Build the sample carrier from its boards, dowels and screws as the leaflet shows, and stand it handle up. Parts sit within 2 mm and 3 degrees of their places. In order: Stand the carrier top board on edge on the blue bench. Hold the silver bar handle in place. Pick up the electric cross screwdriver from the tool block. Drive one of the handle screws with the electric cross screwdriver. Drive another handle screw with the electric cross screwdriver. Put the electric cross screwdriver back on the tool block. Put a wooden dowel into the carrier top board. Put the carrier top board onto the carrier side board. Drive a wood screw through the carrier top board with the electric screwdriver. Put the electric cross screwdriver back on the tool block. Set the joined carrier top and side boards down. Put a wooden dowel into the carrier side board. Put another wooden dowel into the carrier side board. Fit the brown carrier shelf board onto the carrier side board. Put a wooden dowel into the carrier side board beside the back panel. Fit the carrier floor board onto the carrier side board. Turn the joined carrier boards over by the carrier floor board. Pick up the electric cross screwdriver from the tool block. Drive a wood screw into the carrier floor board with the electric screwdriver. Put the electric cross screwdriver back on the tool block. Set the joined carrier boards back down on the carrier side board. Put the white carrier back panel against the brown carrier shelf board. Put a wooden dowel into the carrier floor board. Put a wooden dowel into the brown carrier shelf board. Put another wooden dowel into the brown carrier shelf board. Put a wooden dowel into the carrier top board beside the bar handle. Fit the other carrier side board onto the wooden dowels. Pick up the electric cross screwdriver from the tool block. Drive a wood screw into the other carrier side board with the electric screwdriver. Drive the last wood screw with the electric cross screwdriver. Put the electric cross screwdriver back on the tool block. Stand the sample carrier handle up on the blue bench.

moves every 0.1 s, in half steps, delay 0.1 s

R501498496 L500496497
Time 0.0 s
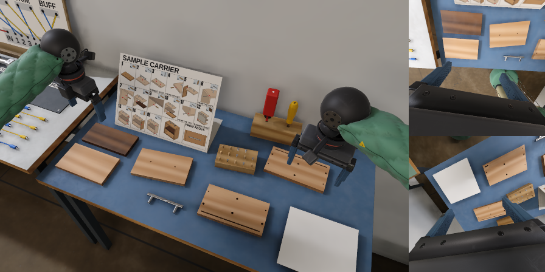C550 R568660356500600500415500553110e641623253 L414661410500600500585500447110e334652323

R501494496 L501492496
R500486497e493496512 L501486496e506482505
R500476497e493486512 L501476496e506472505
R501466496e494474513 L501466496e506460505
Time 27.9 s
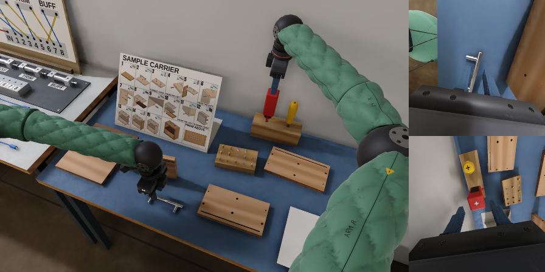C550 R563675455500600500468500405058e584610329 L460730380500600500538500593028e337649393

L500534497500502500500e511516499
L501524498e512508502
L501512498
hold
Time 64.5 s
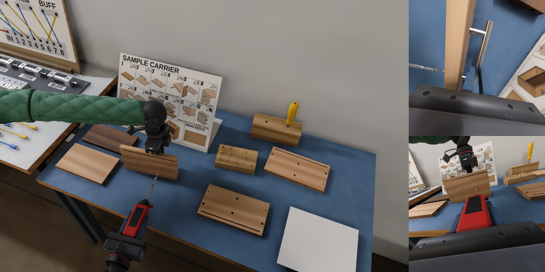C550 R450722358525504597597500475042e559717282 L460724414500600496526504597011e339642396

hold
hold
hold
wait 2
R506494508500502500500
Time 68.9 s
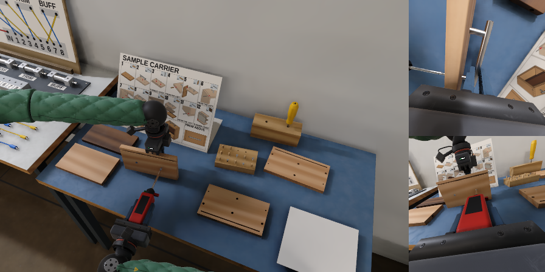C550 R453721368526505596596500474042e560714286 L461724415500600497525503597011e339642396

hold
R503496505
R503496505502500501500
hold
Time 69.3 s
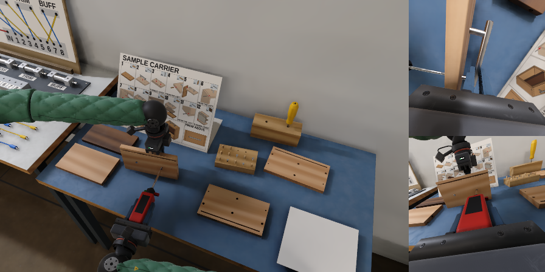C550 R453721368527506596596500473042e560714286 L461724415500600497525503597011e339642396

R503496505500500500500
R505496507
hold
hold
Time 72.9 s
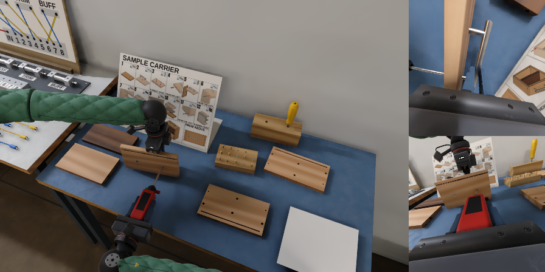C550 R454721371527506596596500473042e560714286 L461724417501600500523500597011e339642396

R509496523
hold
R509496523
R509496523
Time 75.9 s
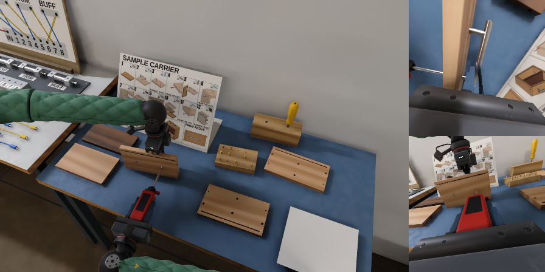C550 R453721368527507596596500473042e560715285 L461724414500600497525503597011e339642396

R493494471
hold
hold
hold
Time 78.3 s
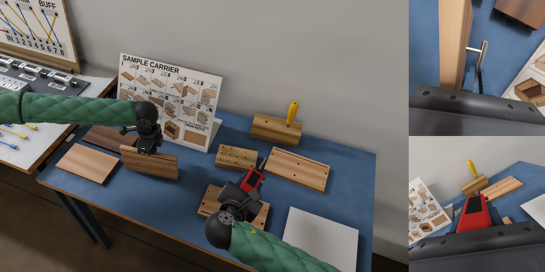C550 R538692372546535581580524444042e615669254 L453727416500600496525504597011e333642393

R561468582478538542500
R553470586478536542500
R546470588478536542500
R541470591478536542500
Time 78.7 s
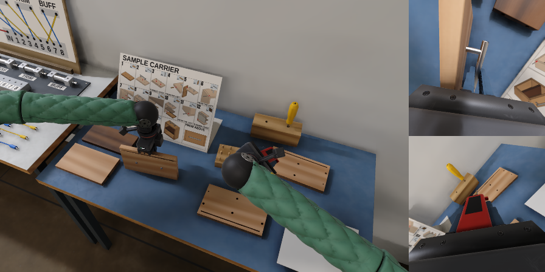C550 R552685393550565557548534419042e610667271 L453727416500600496525504597011e333642393

R532474592479534540500
R524474596482532537500
R518474601482532537500
R515474601482532537500
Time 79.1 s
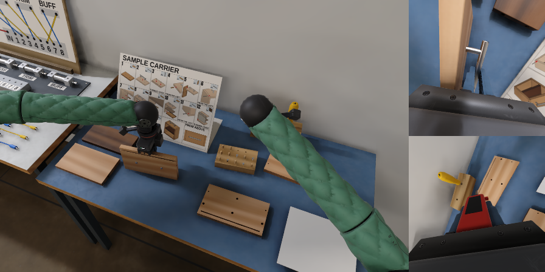C550 R558681414539586534517530406042e600667291 L453727416500600496525504597011e332642393

R513476600483532536500
R514474602482532534500
R512474604482532534500
R512472604482532537500
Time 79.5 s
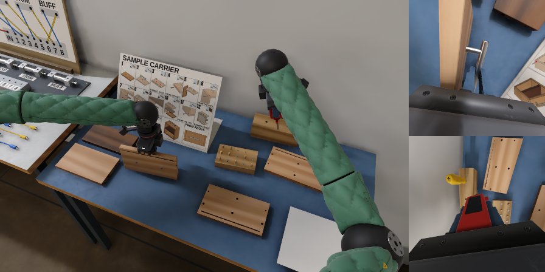C550 R561677436520597514489516402042e586663313 L453727416500600496525504597011e332642393

R512476601483530536500
R510500581487524528500
R506524555493518518500
R505524525496510507500
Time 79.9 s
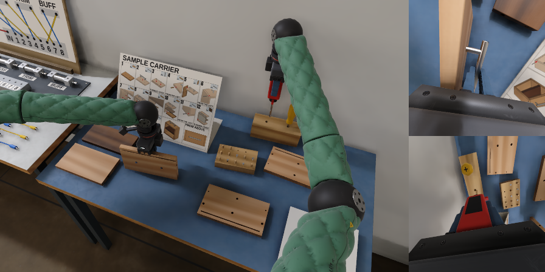C550 R562678454500600501469501405042e571654330 L453727416500600496525504597011e332642393

hold
hold
hold
hold
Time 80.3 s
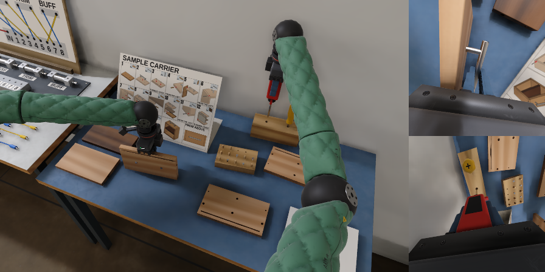C550 R563679455499600501468500405042e570654331 L453727416500600497525503597011e332642393

R501496498
R501504498
R501520498502500501500
R503530497
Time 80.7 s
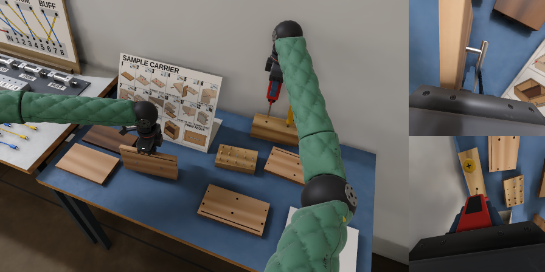C550 R563680455499600500468500405042e570654331 L453727416500600496525504597011e332642393

R503528497
R501530496
R500540497
R500552497
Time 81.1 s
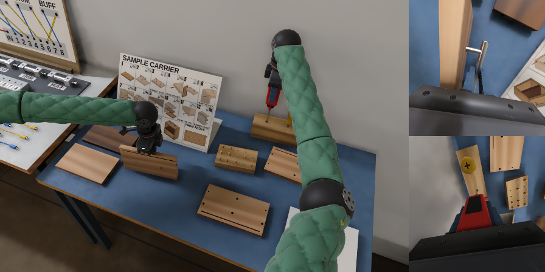C550 R563689455499600501468500405042e569659330 L453727416500600496525503597011e332642393

R500558497
R501550498
R501534496
R500514497500500500514
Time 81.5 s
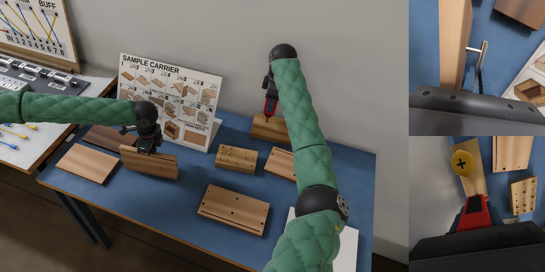C550 R563701456499600501468500405042e567663328 L453727416500600496525504597011e332642393

hold
hold
hold
hold
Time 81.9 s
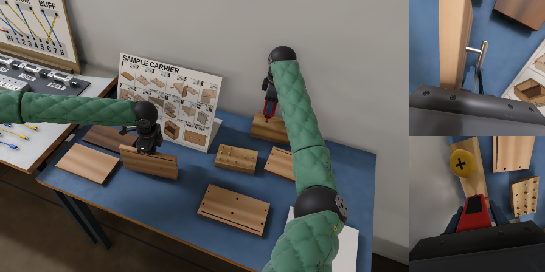C550 R563701456499600500468500405056e567663329 L453727416500600496525503597011e332642393

hold
hold
hold
R501450496 L494484495497504485500
R503402497 L487470494492508470500e448496478
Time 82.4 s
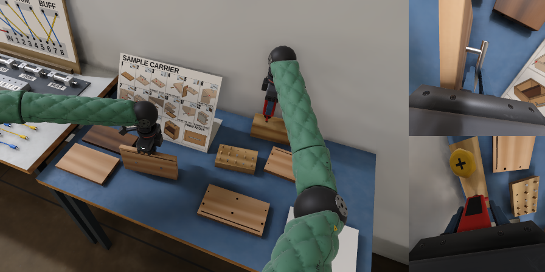C550 R563699456499600500468500405056e567662329 L453726416503600495527504596011e330642392

R501374496 L481462492487512463500e436498470
R499380492500498500462e498438527 L481462489487516463500e442504470
R485398480500490500500e503452518 L482466487487520466500
R467420467500480500500e508470506 L482466490487524468500
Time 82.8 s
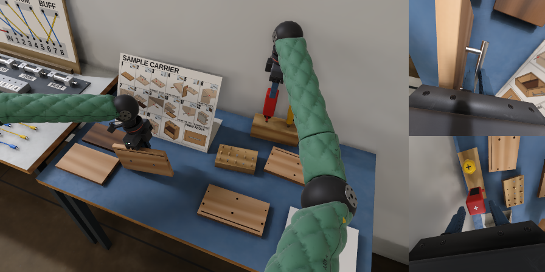C550 R562675454499600501470501405032e571652331 L449720414527595485538504592011e316641385

R443464447500468500500e526486488 L483470489485526472500
R424500434500460500500e541488472 L483472489485528474500
R420532428499460502500e549484466 L482474487485530477500
R418548426499464502500e544482469 L482476487485532477500
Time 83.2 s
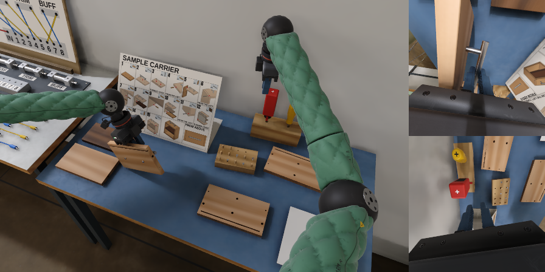C550 R548673443500600501495501400018e581650323 L445715412540586469556504583011e309642380

R423560430499472502500e526504475 L483476489484532479500
R426568436499480502500 L484474492483532483500
R431576440499486502500 L485476493483532483500
R434580442499492502500 L492470491484528482500
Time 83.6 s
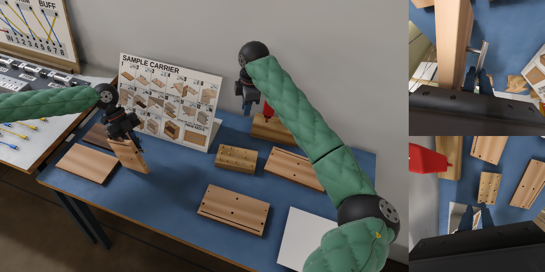C550 R534684431500600501510501400018e586652318 L442711411542577452572503569011e308643379

R437584445499496502500 L520452483483506473500
R441584448 L549434476483480467500
R443590450500498500500 L566432471484462463500
R449592455 L570440472484452463500
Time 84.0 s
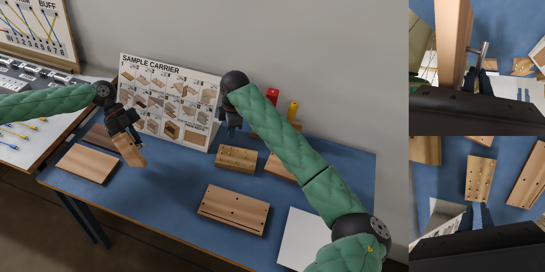C550 R519705419500600500513500401018e585667311 L450700407562558447568494573011e305647376

R467586467 L570458475484450463500e481532473
R480580481 L572472479484448463500e488542474
R492550491 L571486481485448464500
L569496480485450464500
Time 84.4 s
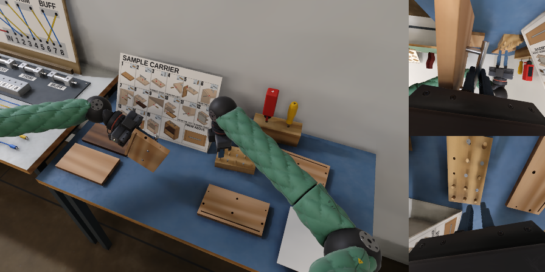C550 R514721415500600500513500401018e583675308 L464694403589534469536489593011e301655370

L559506479486454467500
L549516481487460471500e518588466
L545522483489464475500
L543532486489466475500
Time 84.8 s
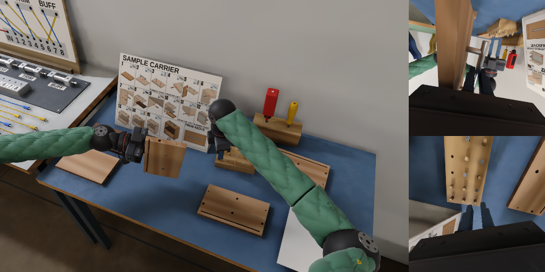C550 R514721415500600500513500401018e583675308 L475697400599513496505493600011e302671362

L537536487490470478500
L530544489491474482500
L518544491496484489500
L508540494497492495500
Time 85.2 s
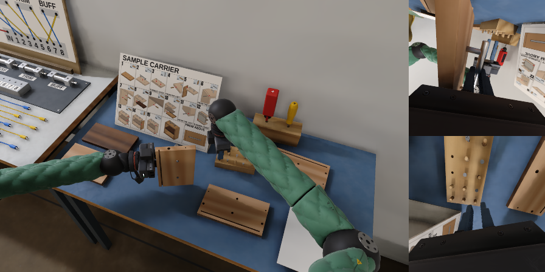C550 R514721415500600500513500401018e583675308 L481706398599501512488499599011e309694348

L503520497
L503502497
hold
hold
hold
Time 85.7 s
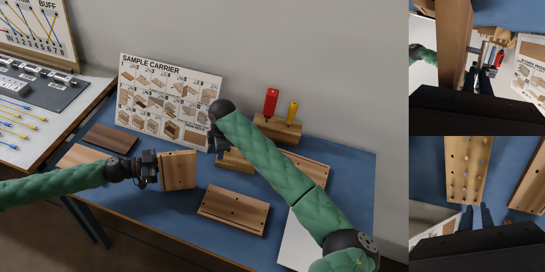C550 R514721415500600500513500401018e583675308 L481709398599500513487500599011e310698345

hold
L501494496
L502494494
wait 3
R502516501
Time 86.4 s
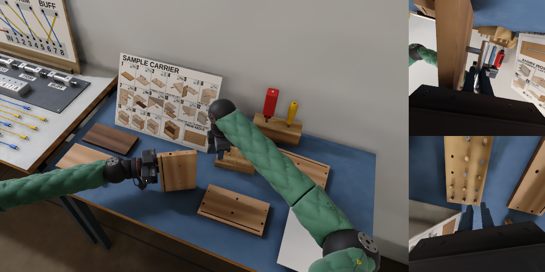C550 R514721415500600500513500401018e583675308 L481709398599500513487500599011e310698345

R502532504
R500540503
R502530501
R503516497
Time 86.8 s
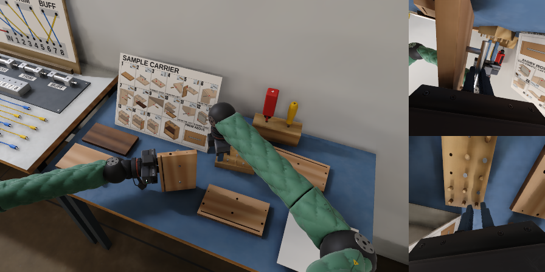C550 R514728416500600500513500401018e581677308 L481709398599500513487500599011e310698345

hold
hold
R501496498500500500482
hold
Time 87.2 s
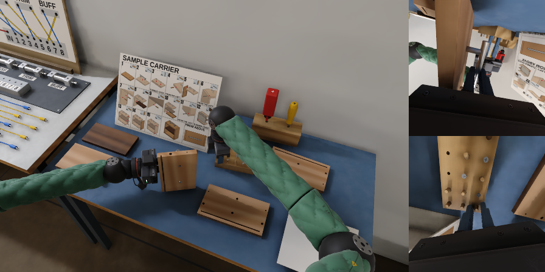C550 R514729416500600500513500401018e581678308 L481709398599500513487500599011e310698345

hold
R500498497
hold
hold
L500502500e513518490
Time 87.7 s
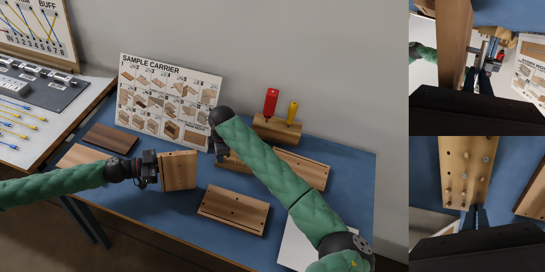C550 R514729416500600500513500401006e581678308 L481709398599500513487500599011e310698345

L500506500500500497500
L500508500
L501506498
L501500498
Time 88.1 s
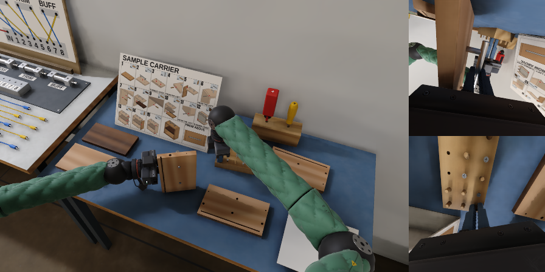C550 R514729416500600500513500401006e581677308 L481711398599499513487500599011e311701342

hold
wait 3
L500498497
hold
hold
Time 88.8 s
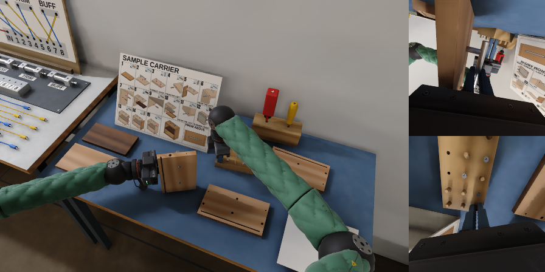C550 R514729416500600500513500401006e581677308 L481711398599499513487500599011e311702341

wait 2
L501500498
hold
L500502497
hold
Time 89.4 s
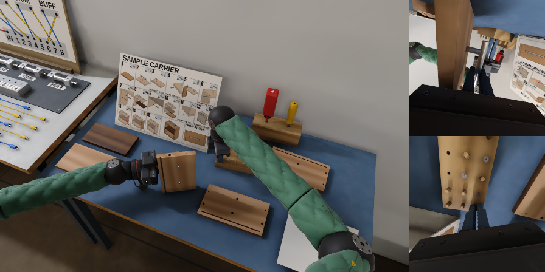C550 R514729416500600500513500401006e581677308 L481712399599498513487500599011e311703340

L503500497
hold
hold
hold
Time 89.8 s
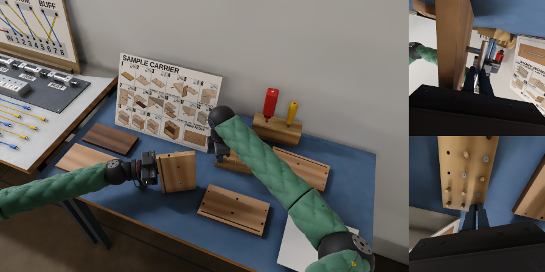C550 R514729416500600500513500401006e581677308 L481712399599498513487500599011e311703340

R501476498
R501454498
R501440498
R497438495
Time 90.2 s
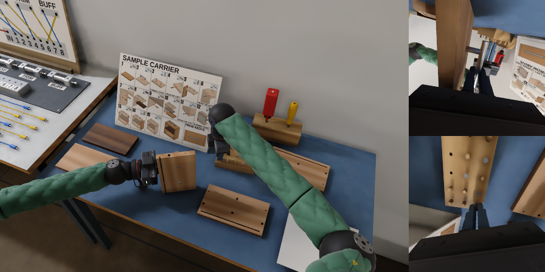C550 R514723416500600500513500401006e582675309 L481712399599498513487500599011e311703340

R485422487e503470518
R474404481
R468394476
R465394473e504448529
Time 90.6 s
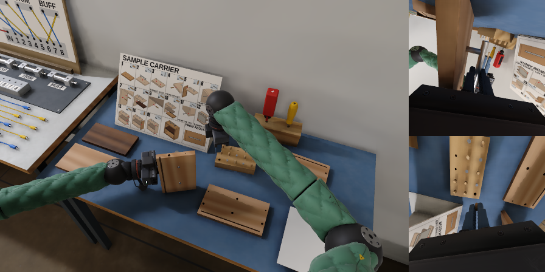C550 R511707413500600501513500401006e584668311 L481712399599498513487500599011e311703340

R462398474e512428533
R461398472e516404537
R456402468e515398536
R453404466500500500500e509400533
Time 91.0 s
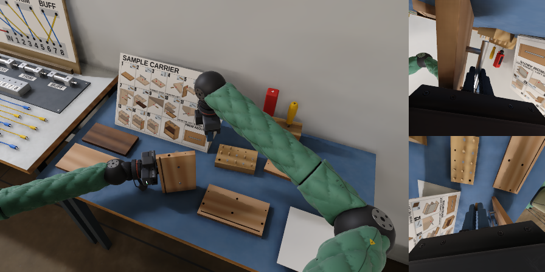C550 R503686408501600501513501401006e588650317 L481712399599498513487500599011e311703340

R445410460e503396534
R438418456e492422532
R427434450498500499500e482432534
R420458446e472446537
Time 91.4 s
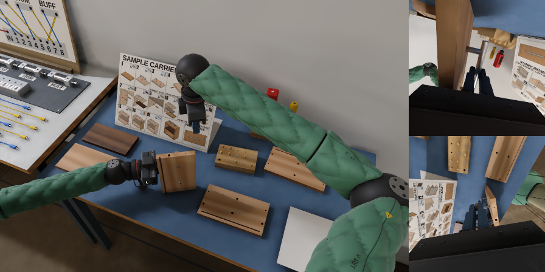C550 R491669400501600501513501401006e587633323 L481712398599498513487500599011e311703340

R417492444e470474533
R424530447e468514526
R447554461
R470554477
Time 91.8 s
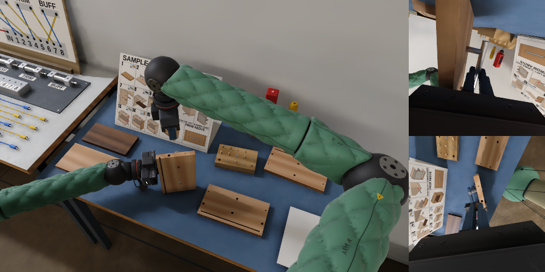C550 R474670389502600500514500401006e582631328 L481712398599498514486500599011e312703340

R489536488
hold
hold
hold
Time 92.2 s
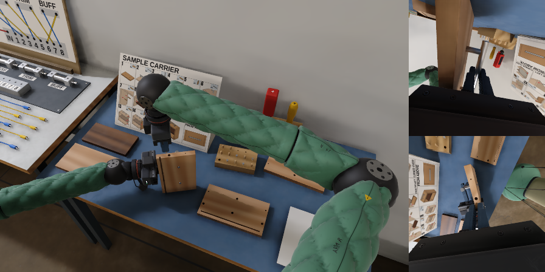C550 R472677388502600500513500401006e581634328 L481712399599498513487500599011e311703340

R507508498499498502500
R511520499499498504500
R510522498
R505512497
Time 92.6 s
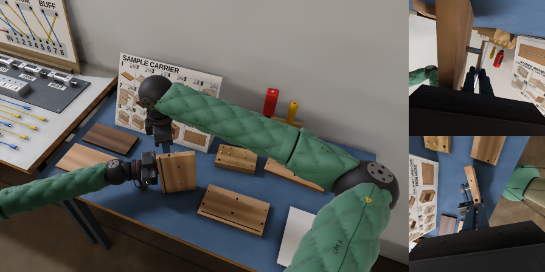C550 R473679388500600499514499401006e582636327 L481712399599498513487500599011e312703340

R503510497
R501508498
R500504497
hold
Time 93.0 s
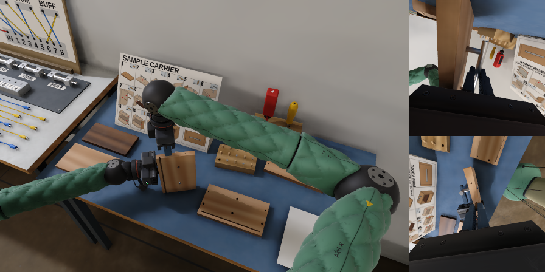C550 R473682388500600500514500401006e583637327 L481712399599498513487500599011e312703340

R500500497500498500500
hold
hold
R501506496
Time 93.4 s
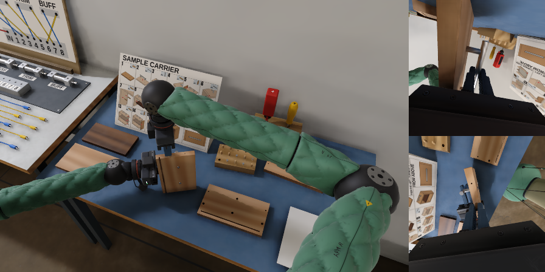C550 R473682388500600499515499401006e582637327 L481712399599498514486500599011e311703340

R501512496
R501516496
R500518497
R500516497
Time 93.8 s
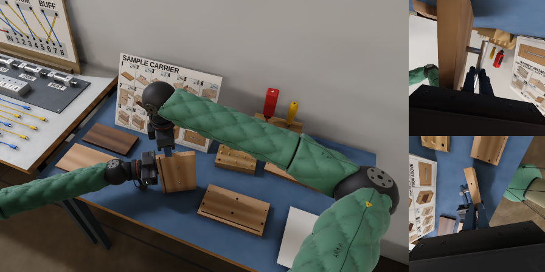C550 R473683388500600500515500401006e582638326 L481712398599499514486500599011e311703340

hold
R500506497
R500500497500500500510
hold
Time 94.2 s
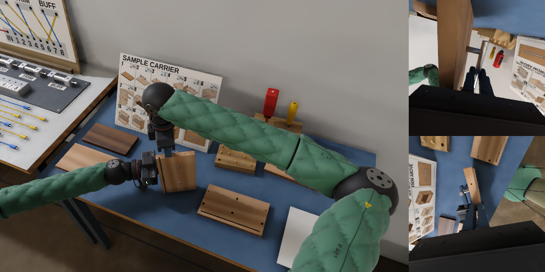C550 R473683388500600500515500401006e582638326 L481712399599499514486500599011e311703340

R501498496
hold
R501492496
R501486496
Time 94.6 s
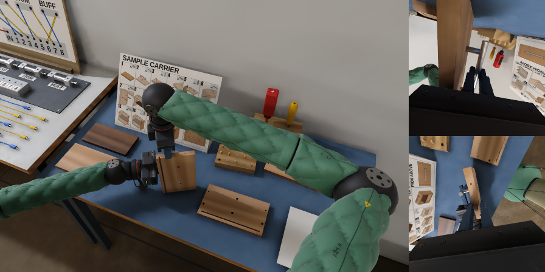C550 R473683388500600500515500401016e582638326 L481712399599499513487500599011e311703341

R501480498
R501476498
R500478500
R499486510
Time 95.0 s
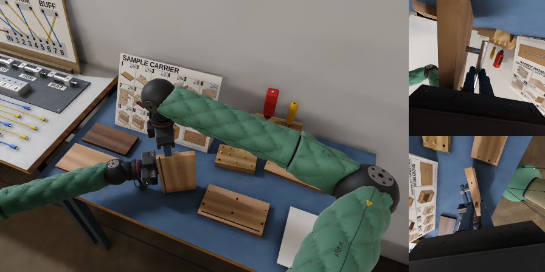C550 R473680388500600500515500401016e582636327 L481712399599499513487500599011e311703341

R497496519
R498506514
R499514504
R501516498
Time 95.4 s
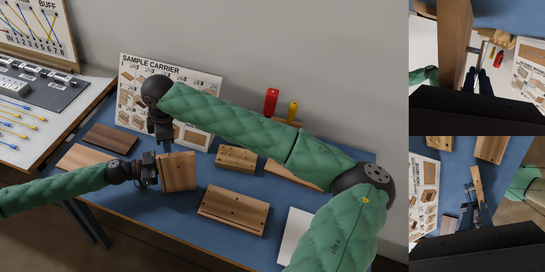C550 R472680391500600500515500401016e581637328 L481712399599499513487500599011e311703341

R501524496
R503532497
R501536498
R501540498
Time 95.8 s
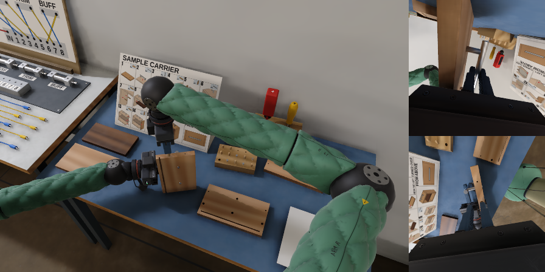C550 R472682391500600499515499401016e581638328 L481712398599499514486500599011e312703341

R501542498
R501540498
hold
hold
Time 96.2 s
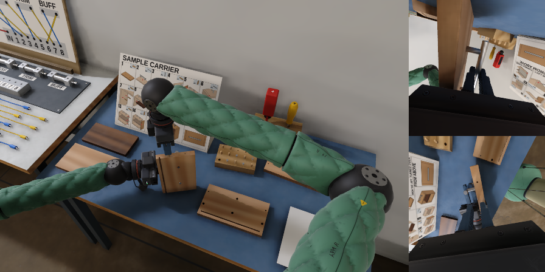C550 R472683391501600499515499401017e580638328 L481712399599499514486500599011e312703341

R501528496
R501520496
R501512496
R501506496
R501504496
